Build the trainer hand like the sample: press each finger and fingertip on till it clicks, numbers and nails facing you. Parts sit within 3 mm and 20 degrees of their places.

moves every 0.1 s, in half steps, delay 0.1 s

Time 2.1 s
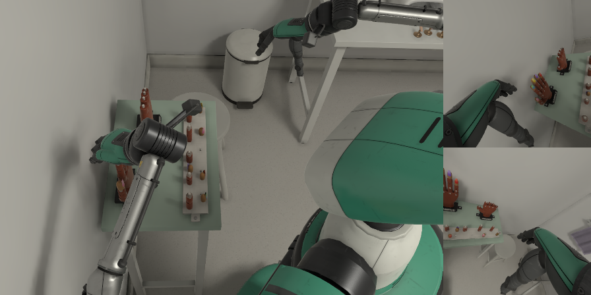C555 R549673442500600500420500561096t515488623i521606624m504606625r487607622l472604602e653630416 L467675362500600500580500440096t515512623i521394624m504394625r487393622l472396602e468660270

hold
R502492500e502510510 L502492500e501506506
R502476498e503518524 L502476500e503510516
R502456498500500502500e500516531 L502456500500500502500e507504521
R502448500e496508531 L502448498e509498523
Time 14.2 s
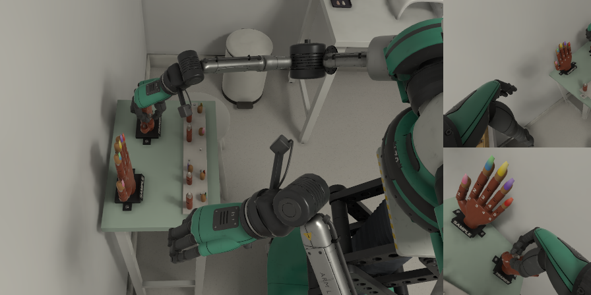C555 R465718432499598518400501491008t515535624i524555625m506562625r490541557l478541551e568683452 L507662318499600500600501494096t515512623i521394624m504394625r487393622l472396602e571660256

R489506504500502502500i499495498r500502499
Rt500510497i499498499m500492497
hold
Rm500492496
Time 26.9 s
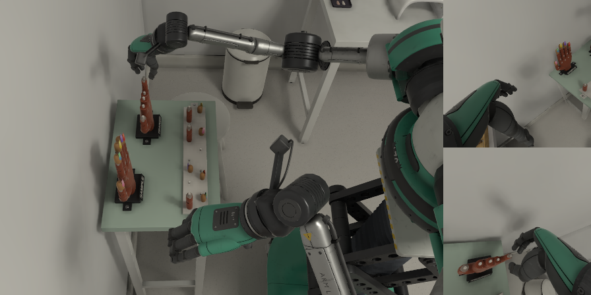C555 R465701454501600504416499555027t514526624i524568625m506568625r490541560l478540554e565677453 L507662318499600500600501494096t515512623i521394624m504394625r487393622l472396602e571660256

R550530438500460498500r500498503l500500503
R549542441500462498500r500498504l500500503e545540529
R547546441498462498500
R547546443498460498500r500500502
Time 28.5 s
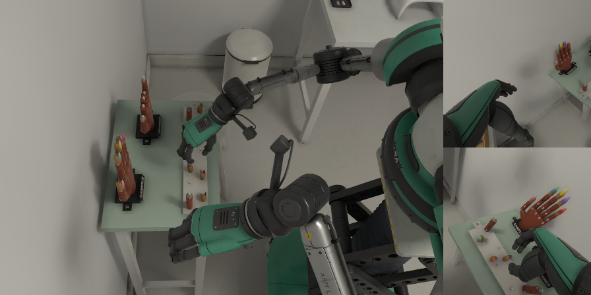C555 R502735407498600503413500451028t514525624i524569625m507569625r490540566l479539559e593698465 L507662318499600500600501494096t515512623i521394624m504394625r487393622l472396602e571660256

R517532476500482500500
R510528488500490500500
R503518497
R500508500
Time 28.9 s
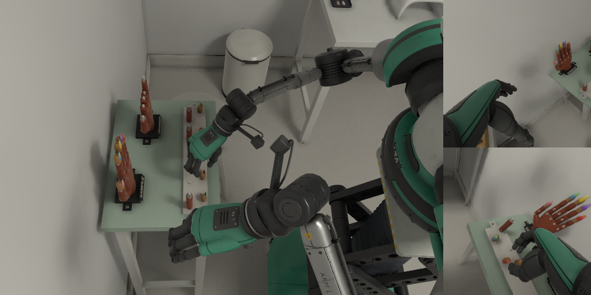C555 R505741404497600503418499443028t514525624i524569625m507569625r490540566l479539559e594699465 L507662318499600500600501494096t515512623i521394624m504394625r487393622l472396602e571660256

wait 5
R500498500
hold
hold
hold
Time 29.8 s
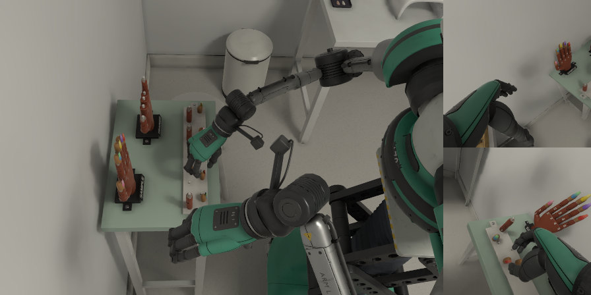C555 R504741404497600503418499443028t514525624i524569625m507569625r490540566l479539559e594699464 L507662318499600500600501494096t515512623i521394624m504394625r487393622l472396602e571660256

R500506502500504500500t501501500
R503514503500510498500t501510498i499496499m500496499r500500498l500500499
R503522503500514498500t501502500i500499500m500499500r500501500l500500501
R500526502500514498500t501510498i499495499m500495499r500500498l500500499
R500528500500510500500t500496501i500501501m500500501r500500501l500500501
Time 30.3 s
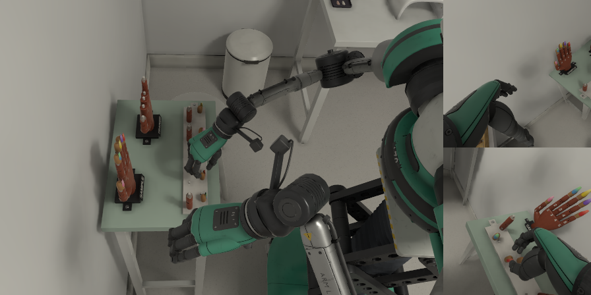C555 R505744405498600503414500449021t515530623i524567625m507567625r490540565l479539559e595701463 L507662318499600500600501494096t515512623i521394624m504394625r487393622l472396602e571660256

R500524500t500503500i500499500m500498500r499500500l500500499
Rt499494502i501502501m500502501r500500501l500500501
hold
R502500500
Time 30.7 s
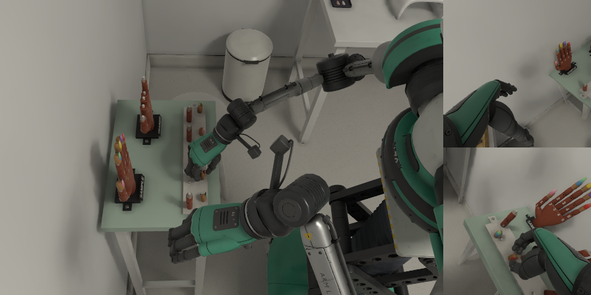C555 R505748405498600503412500452023t515528625i524567625m507566625r490540566l478539560e596702463 L507662318499600500600501494096t515512623i521394624m504394625r487393622l472396602e571660256

hold
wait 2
R500502500t500507500i500494500m500495500
R498504500
Rt500507500i500494500m500495500
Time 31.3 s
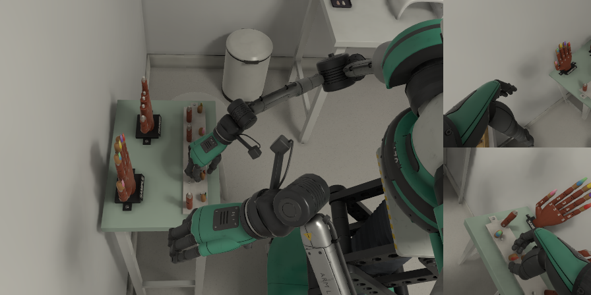C555 R505749405498600503412500452019t515530625i524564626m507564625r490540566l478539560e596702462 L507662318499600500600501494096t515512623i521394624m504394625r487393622l472396602e571660256

R500500500t500506500i500494500m500495500
Rt500506500i500494500m500495500
Rt500501499i499493499m500499499
Rt501506498i499497499m500497499
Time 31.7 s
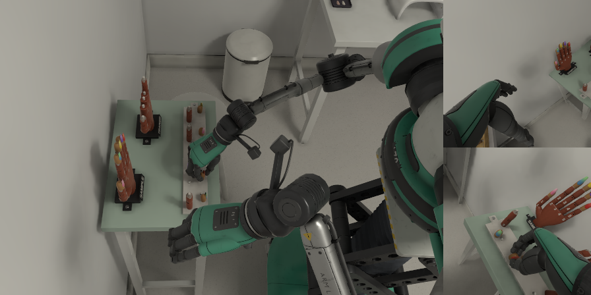C555 R505749405498600503412500452009t515534626i524557626m507560626r490540566l478539560e596702462 L507662318499600500600501494096t515512623i521394624m504394625r487393622l472396602e571660256

Rt501514495i499496498m499495497r500500498l501500498
Rt502516495i499496498m499494498r500500497
R500496500i499495498l501500497
R500478500t501513496i498494498m500493497r500500497l501500497
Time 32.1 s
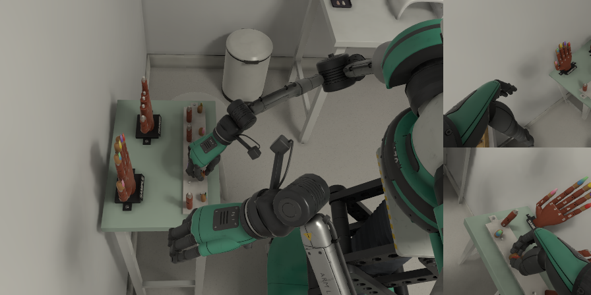C555 R505749405498600503412500452006t515537624i524557625m506560626r490540564l479539558e596702462 L507662318499600500600501494096t515512623i521394624m504394625r487393622l472396602e571660256

R498456502500502500500t501512496r500500497
R494428509500508500500r500500497l500500498
R486410519500514500500r500500497l500500498
R473410536502518500500t501513496m500492497l500500498
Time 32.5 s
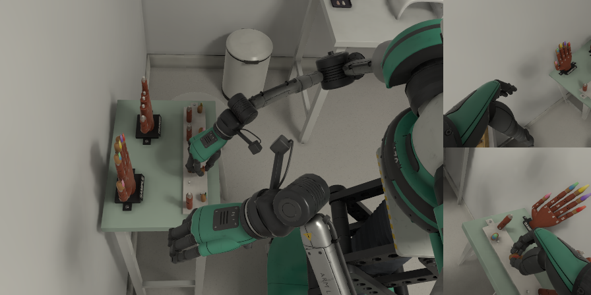C555 R504738406498600503411500455006t515537624i524557625m506560626r491540560l479539555e594699464 L507662318499600500600501494096t515512623i521394624m504394625r487393622l472396602e571660256

R460420551502518500500t501512496r500501497l500501498
R448434564500518498500l500501498
R442446572500518500500t500512496
R439454576500518500500r499501499l500501499
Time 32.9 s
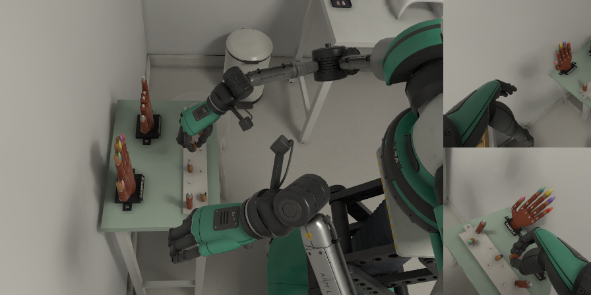C555 R494722419499600503405500468006t515537624i524557625m506560626r491541557l479540552e588694465 L507662318499600500600501494096t515512623i521394624m504394625r487393622l472396602e571660256

R437456579502516500500t500513496l500501499
R437454577502518500500m500492496r499501499
R439454576502518502500t501515495i499494498m500491496r500502499l500501499
R439454576500518502500t501516494i499493497m499490495
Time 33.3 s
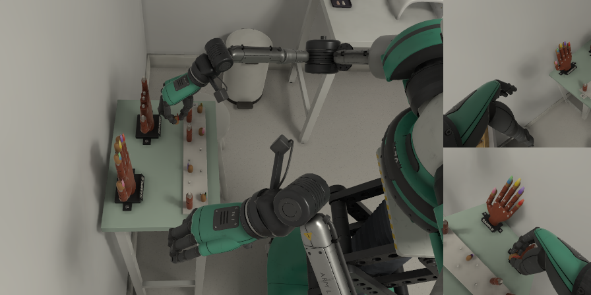C555 R481713434500600504402501480006t515537625i524557625m507560626r490542556l478541551e581688465 L507662318499600500600501494096t515512623i521394624m504394625r487393622l472396602e571660256

R439454578500518502500t501517493
R439456576500518500500
R440458574502516500500t501517494
R447464567502516502500
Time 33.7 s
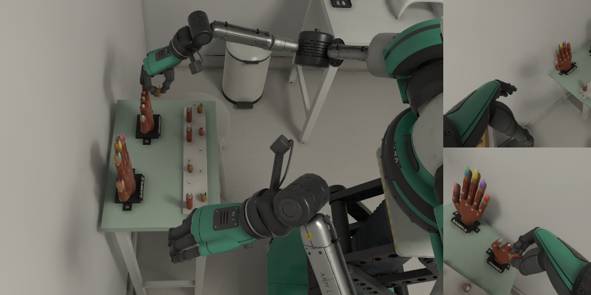C555 R470705448501600503400501491005t515538624i524556625m505560625r490543556l478542551e572679462 L507662318499600500600501494096t515512623i521394624m504394625r487393622l472396602e571660256

R454472555502514502500
R469488539
R482502522502504502500
R492508510
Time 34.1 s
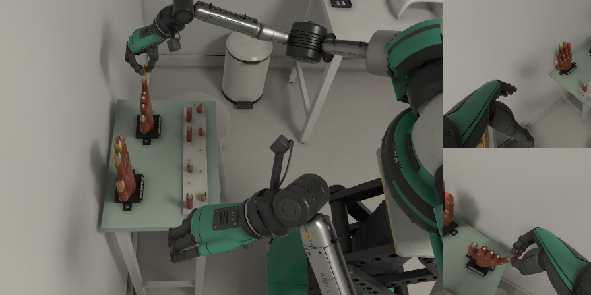C555 R462701458501600504400501498005t515538624i524556625m505560625r490543556l478542551e567673459 L507662318499600500600501494096t515512623i521394624m504394625r487393622l472396602e571660256

R497502503500502502500
hold
hold
hold
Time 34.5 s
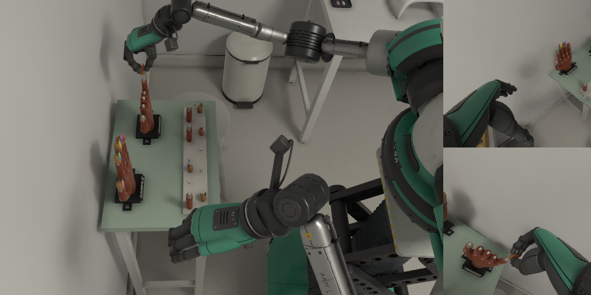C555 R461701459500600504400500499005t515538624i524556625m505560625r490543556l478542551e567673459 L507662318499600500600501494096t515512623i521394624m504394625r487393622l472396602e571660256

R504506499499500504500t501522491i498491497m500486494
R508512498496500509500t502524490i497490496m500486493
R508516498498500509500
R504514501499500504500m500485493
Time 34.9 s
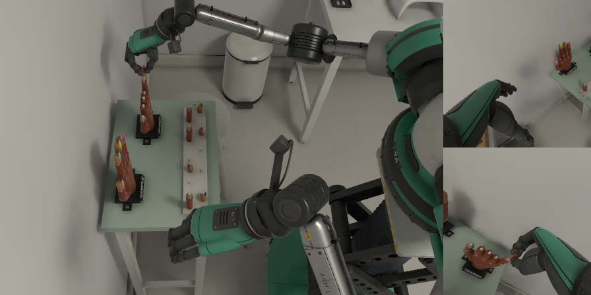C555 R462703459496600503400496499005t515538624i523555625m506560625r490543556l478542551e570677461 L507662318499600500600501494096t515512623i521394624m504394625r487393622l472396602e571660256

R502516500
R500518500
R502520500t501517493i499494498m499488494
R502528500t501519493i499493498m499487494
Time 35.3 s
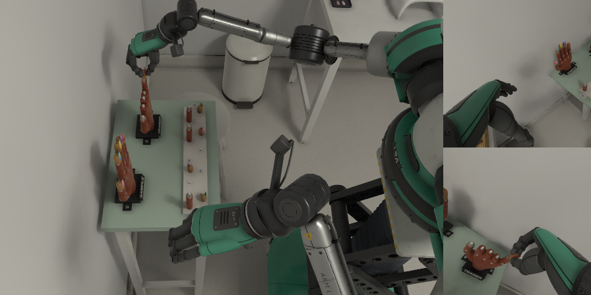C555 R462705459494600503400494499005t514538624i523555625m507560626r490543556l478542551e570678461 L508662318499600500600501494096t515512623i521394624m504394625r487393622l472396602e571660256

R502532502t502522491i498492497m499486493e505504503
R501538504t502524490i498491496m499485493
R501540504
R503544503t504525489i498490496m499487495
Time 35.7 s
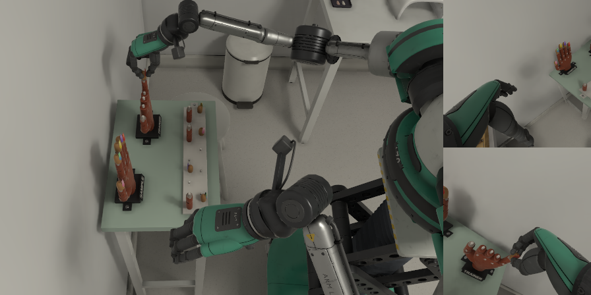C555 R462707459493600503400493499004t514538624i524554624m506560625r490543556l478542551e571678461 L508662318499600500600501494096t515512623i521394624m504394625r487393622l472396602e571660256

hold
hold
hold
hold
R500516502t502512496i498495499m501493498
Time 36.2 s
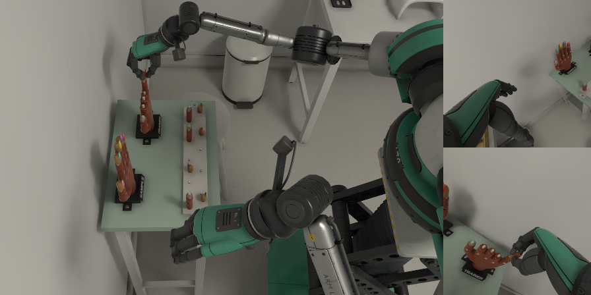C555 R463707459493600503400493499003t514540623i524554624m505561625r490543556l478542551e571678461 L508662318499600500600501494096t515512623i521394624m504394625r487393622l472396602e571660256

R500500500t500499500i500501500m500499500
R498496500m500500499
R500494500t500499500i500501500m500501500
R502474502t500499500i500502500m500502500
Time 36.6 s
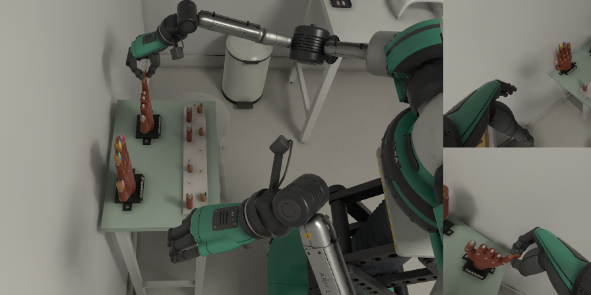C555 R462706459496600503400496499008t514537624i524556625m505563625r490543556l478542551e571678461 L507662318499600500600501494096t515512623i521394624m504394625r487393622l472396602e571660256

R502450500500496500500t500498500i500503500m500503500
R505420497500492498500t501490500i500511500m500508500r500499504l500499503
R514414491502490498500t501489500m501507500
R538456478502488498500i500508500m501504500r500498507l501498506
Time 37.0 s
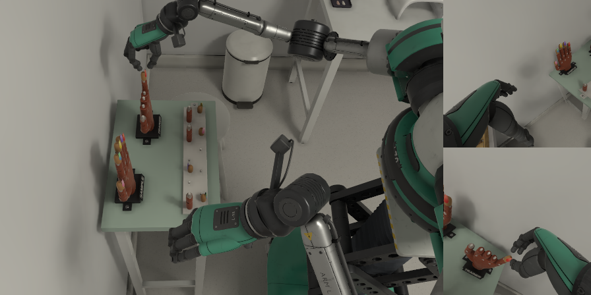C555 R464693458496600503400496495023t515529624i524565625m505570625r490542559l478541553e569673462 L507662318499600500600501494096t515512623i521394624m504394625r487393622l472396602e571660256

R560518463502488498500m501499500l500499503
R569566457499488496500i499502500r500501503l500500503
R567582457500488498500r500500502l500500502
R563588458500486498500r500500502
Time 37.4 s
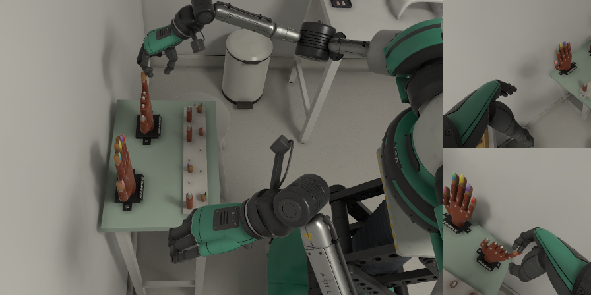C555 R478704449497600504401497485028t515525624i524569625m506569625r490541564l478540558e579682468 L507662318499600500600501494096t515512623i521394624m504394625r487393622l472396602e571660256

R563590458499486496500
R561588458499488496500r500499501l501500501e557532519
R559586461499488496500r500499501
R552578466500488498500
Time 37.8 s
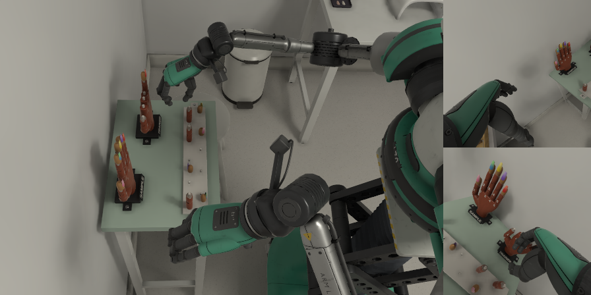C555 R488719442498600504403499478028t515525624i523569625m506569625r490540566l479540559e590689471 L507662318499600500600501494096t515512623i521394624m504394625r487393622l472396602e571660256

R541568473500490498500l500499501
R523552485
R510536492500498498500
R503518497
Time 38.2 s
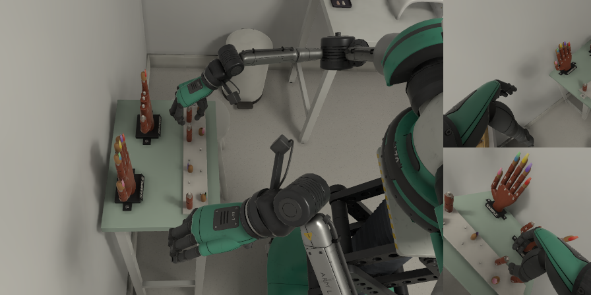C555 R494731438499600503404500473029t515525624i523569625m506569625r490540566l479539560e596692472 L507662318499600500600501494096t515512623i521394624m504394625r487393622l472396602e571660256

hold
R500500500
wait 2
R498516500500498500500i500501500
R498532500t501506499i500498500m500497499r500500499l500500499
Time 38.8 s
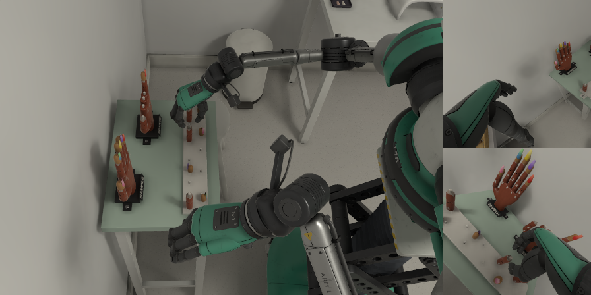C555 R494731438499600503404500473029t515525624i523569625m506569625r490540566l479539560e596693472 L507662318499600500600501494096t515512623i521394624m504394625r487393622l472396602e571660256

R500538500t500501500i500499500m500498500r499500500l501500500
R500530502t501504500m500498500
R500516502t501512497i499495499m500494498r500501498l500501498
R500506500t500499500i500501500m500499500r501500500l500501500
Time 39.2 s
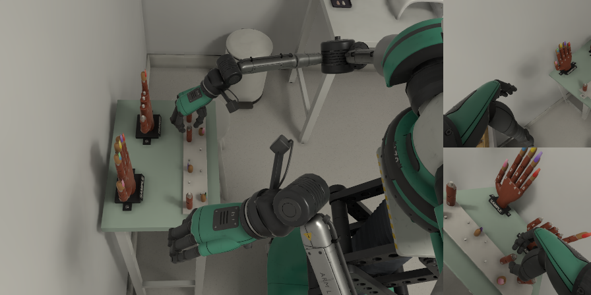C555 R494738438499600503404500472020t516531623i523567625m506565625r490540565l479539559e597694471 L507662318499600500600501494096t515512623i521394624m504394625r487393622l472396602e571660256

Rt500506499i500496500m500497499r500500499l500500499
Rt499493502i501501501m500503501r500500501l500500501
Rl500499501
Rt500499501i500498500m500498501r500500501
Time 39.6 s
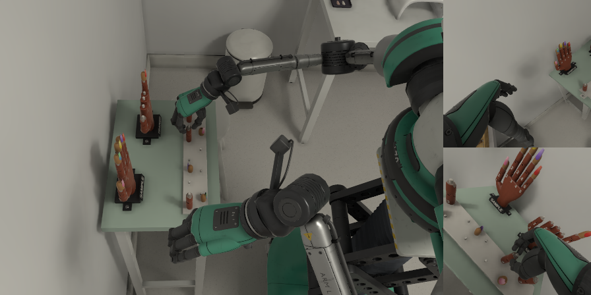C555 R494738438499600503404500472019t515531624i524566625m506565624r490540565l478539559e597695470 L507662318499600500600501494096t515512623i521394624m504394625r487393622l472396602e571660256

R502500500t500504500i500495500
R502502500m500496500
Rt500504500i500496500m500495500
Ri500495500m500495500
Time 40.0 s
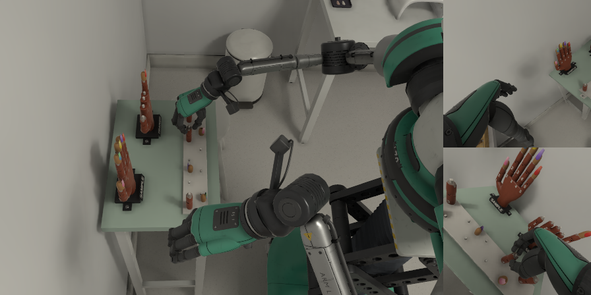C555 R494739438499600503404500472013t515533624i524561625m506561625r490540566l478539560e597695471 L507662318499600500600501494096t515512623i521394624m504394625r487393622l472396602e571660256

Rt500498500i500495500m501500500
Ri500495500m500501500
Rt501506498i499499499m500497498
Rt501514496i499498498m499493497r500500497l501501498
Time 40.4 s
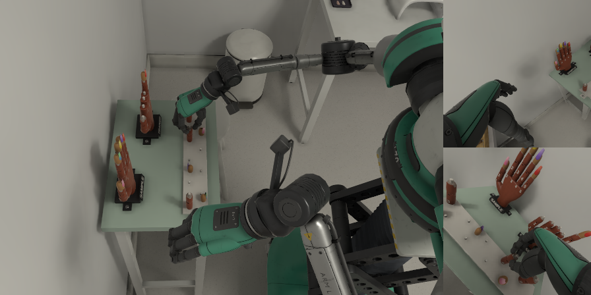C555 R494739438499600503404500472013t515531624i524557626m506560625r490540566l478539560e597695471 L507662318499600500600501494096t515512623i521394624m504394625r487393622l472396602e571660256

Rt501510498i499499499m500495499
R500492500t501509498i499497499r500500497l501501497
R500472502t501510497i499495498m500494498r500500497
R497448503500498502500t501511497i499494498r500500497l500500498
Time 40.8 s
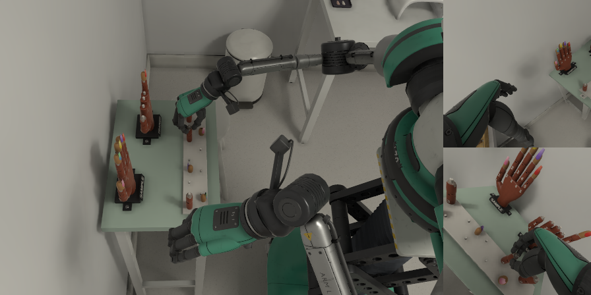C555 R494737438499600503404500472010t515534624i523559625m506559626r490540562l479540557e597694471 L507662318499600500600501494096t515512623i521394624m504394625r487393622l472396602e571660256

R491422506500496502500m499493497r500500497l500500498
R478406511500494500500t501512496r500500497l500500498
R459406521500492498500l500501498
R442414527500492500500r500501497l500501498
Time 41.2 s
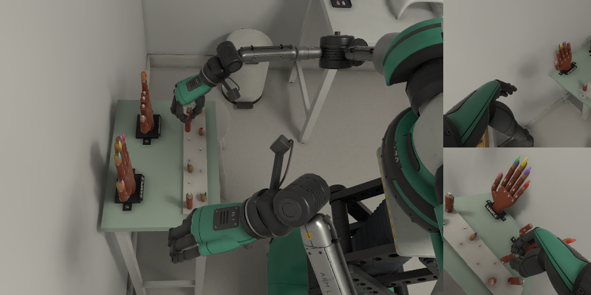C555 R490720441499600503405500469009t516535624i523559625m506559625r490540559l479540554e591689472 L508662318499600500600501494096t515512623i521394624m504394625r487393622l472396602e571660256

R429426531502492500500t500512496i499494498l500501498
R422436535502492500500t500514495i499493497m500492496l500501498
R418440538502494500500t501515495m500491496r500501499
R422446537500494502500
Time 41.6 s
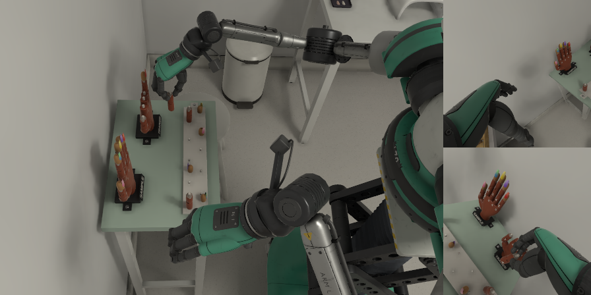C555 R476708446499600503407500464008t515535624i524558625m506559625r490541557l478541552e576680466 L507662318499600500600501494096t515512623i521394624m504394625r487393622l472396602e571660256

R431454533500494502500r499502499
R444468526502496502500
R463488516502498502500
R479502508
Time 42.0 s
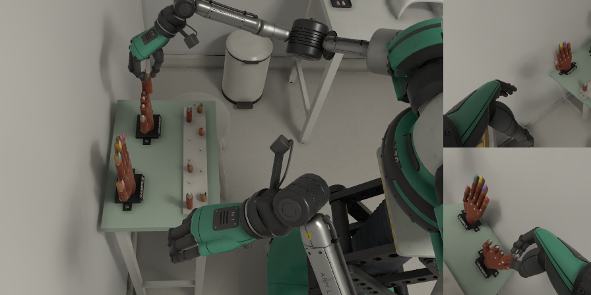C555 R463699452499600503408500461008t515535624i524558625m506559625r490543556l478542551e565670458 L507662318499600500600501494096t515512623i521394624m504394625r487393622l472396602e571660256

R493506504
hold
hold
hold
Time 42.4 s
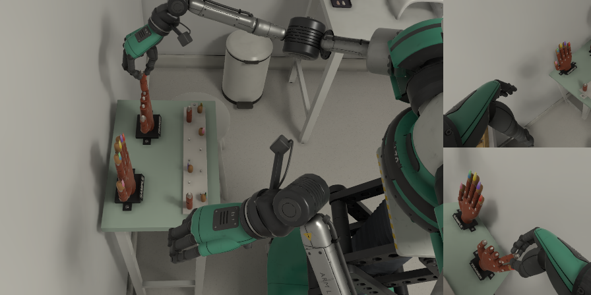C555 R462700453498600504408500460008t515535624i524558625m506559625r490543556l478542551e565670458 L507662318499600500600501494096t515512623i521394624m504394625r487393622l472396602e571660256

hold
R500506500502500502500
R500514500505498505500
R502518500
R502516502502500502500
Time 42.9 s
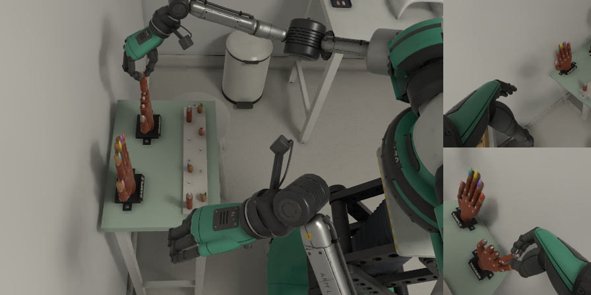C555 R462702453496600506409499460008t515535624i524558625m506559625r490543556l478542551e566672458 L507662318499600500600501494096t515512623i521394624m504394625r487393622l472396602e571660256

R500514500
R500514500
R500510498
R500504500
